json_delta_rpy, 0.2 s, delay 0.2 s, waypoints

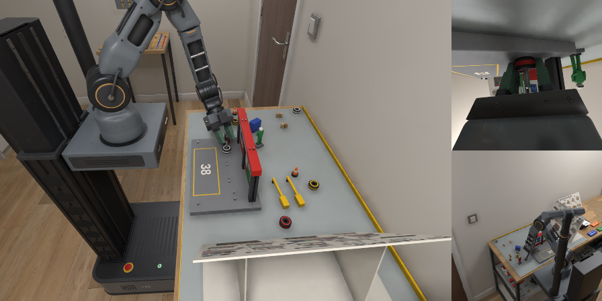R 416 21 52, 35 -55 -76, 85 53 1, 32. Base. Camera 375 -661 609, 4 74 -67, 100 -5 1

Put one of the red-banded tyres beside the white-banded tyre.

{"arm": {"position": {"x": 0.1, "y": 0.0, "z": -0.6}, "rotation": {"roll": 0.3, "pitch": 0.3, "yaw": -0.2}, "grip": 0.48}, "base": {"forward": 0.1, "left": 0.0, "turn_left": 0.0}}
